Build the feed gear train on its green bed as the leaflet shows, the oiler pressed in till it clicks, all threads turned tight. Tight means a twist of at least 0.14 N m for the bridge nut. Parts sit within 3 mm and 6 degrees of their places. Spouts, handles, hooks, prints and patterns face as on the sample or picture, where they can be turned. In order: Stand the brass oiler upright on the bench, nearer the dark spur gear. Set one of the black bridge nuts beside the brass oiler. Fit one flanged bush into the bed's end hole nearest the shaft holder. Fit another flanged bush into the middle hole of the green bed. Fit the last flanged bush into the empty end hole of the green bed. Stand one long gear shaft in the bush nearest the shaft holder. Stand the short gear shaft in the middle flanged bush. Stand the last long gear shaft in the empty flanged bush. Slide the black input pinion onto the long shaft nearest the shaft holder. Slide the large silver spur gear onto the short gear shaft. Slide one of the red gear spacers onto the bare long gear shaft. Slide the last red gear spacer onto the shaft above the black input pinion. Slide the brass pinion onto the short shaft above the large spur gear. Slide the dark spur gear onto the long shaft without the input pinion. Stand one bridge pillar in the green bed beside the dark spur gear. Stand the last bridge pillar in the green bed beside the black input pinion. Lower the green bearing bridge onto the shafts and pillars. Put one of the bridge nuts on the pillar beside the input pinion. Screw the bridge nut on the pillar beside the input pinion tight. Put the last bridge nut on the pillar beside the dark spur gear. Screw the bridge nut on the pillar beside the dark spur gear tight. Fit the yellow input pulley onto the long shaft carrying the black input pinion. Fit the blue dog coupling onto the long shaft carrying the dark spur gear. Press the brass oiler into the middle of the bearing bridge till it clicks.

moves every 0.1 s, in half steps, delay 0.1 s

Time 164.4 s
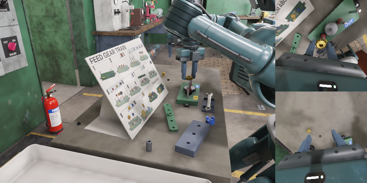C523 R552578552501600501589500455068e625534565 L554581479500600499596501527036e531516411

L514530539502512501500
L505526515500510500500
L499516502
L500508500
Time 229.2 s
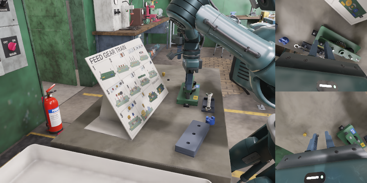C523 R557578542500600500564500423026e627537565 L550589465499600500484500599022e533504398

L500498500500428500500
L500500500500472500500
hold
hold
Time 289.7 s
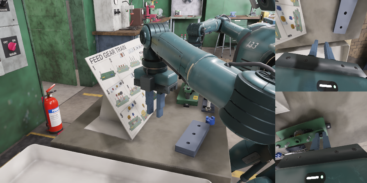C523 R563590507500600501555500584011e613535563 L510577389500600500578500438022e541538322

R500500500500620500500e501490498
R500500500500620500500
R500500500500620500500
R500500500500620500500
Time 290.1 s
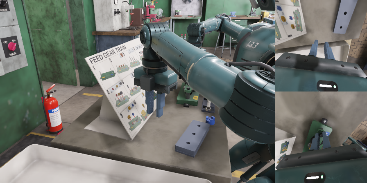C523 R563590507500600501599500512011e613533563 L510577389500600500578500438022e541538322

R500500500500620500500e501492498
R500500500499620502500
R500500500500486500500
hold
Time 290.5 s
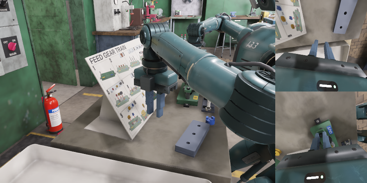C523 R563590507500600501591500458012e613533563 L510577389500600500578500438022e541538322

hold
hold
hold
R500500500500510500500
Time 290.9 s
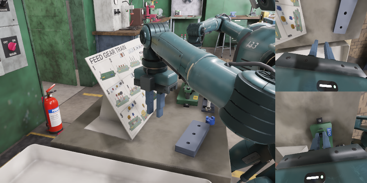C523 R563590507500600501597500475011e613533563 L510577389500600500578500438022e541538322

R500500500500522500500
R500500500500520500500
R500500500500512500500
hold
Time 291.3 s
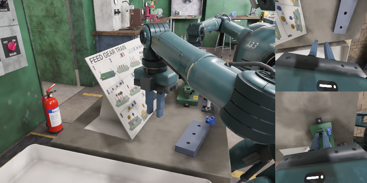C523 R563590507500600501594500467011e613533563 L510577389500600500578500438022e541538322

hold
R500500500500504500540
R500500500500504500540
R500498500500504500540
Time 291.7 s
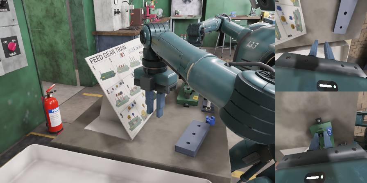C523 R563590507500600501594500465026e613533563 L510577389500600500578500438022e541538322

hold
hold
hold
hold
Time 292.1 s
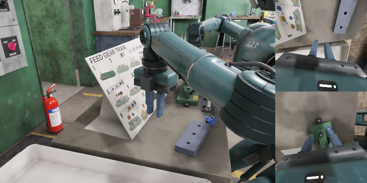C523 R563590507500600501593500464057e613533563 L510577389500600500578500438022e541538322

hold
R500494500
R499482502500502500500
R492476514500506500500
R483478534500510500500
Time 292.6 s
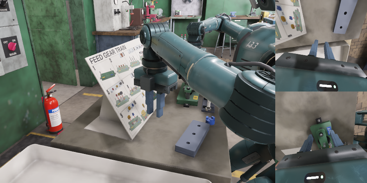C523 R563588508500600501593500463057e613533563 L510577389500600500578500438022e541538322

R467488553500516500500
R445500563500520500500
R424510561500522500500e480496496
R412512554500524500500
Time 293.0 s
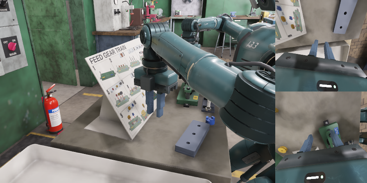C523 R554586519501600500588500452057e613533563 L510577389500600500578500438022e541538322

R404510548502526501500
R401512545502528501500
R400512540501530503500
R399510538501530503500
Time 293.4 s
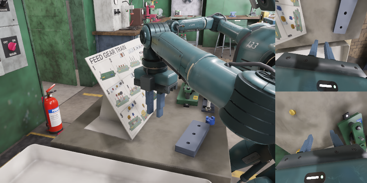C523 R537588528501600501579500438057e604533561 L510577389500600500578500438022e541538322

R397510532501530503500e426492464
R393512522500528500500
R392512504500528500500
R393514485501528503500
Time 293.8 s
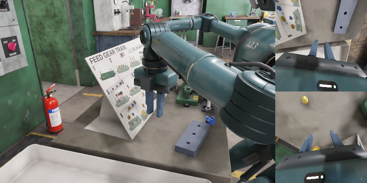C523 R513590536501600501562500421057e583533550 L510577389500600500578500438022e541538322

R399514468501526503500
R406514456501524503500
R420518453502522501500
R438524463502520501500
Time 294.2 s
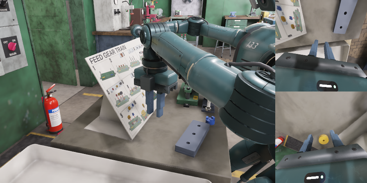C523 R493593530501600501546501411057e566536534 L510577389500600500578500438022e541538322

R461524475499516502500
R481520488499512502500
R493514497
R496510498
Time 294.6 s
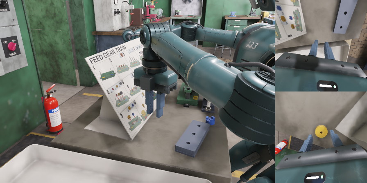C523 R486597526501600501537501407057e561539528 L510577389500600500578500438022e541538322

hold
R500502500
hold
hold
hold
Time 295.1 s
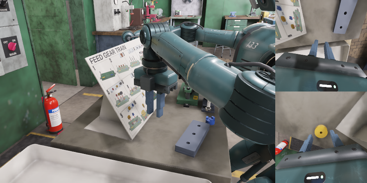C523 R486599526500600501536501407057e561540528 L510577389500600500578500438022e541538322

R502512501500502500500
R502526501500504500500
R502532501
R500530500
R500520500
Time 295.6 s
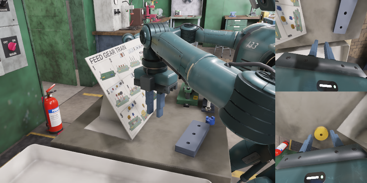C523 R486604526500600501535501406057e561543528 L510577389500600500578500438022e541538322

R500512500
hold
hold
hold
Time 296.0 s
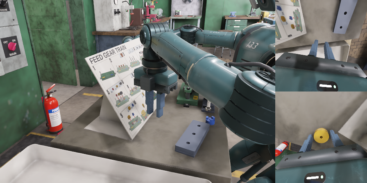C523 R486606526500600501535501406057e561543528 L510577389500600500578500438022e541538322

R498500499500500500460
R498500499500500500460
R501500498500500500460
R500500500500500500460
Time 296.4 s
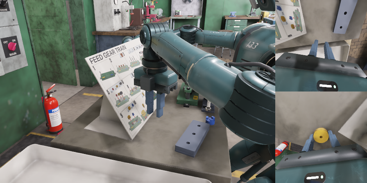C523 R486606526500600501535501406046e560543528 L510577389500600500578500438022e541538322

R500500500500500500490
R500500500500500500490
R502494501500498500490
R504480502500496500500
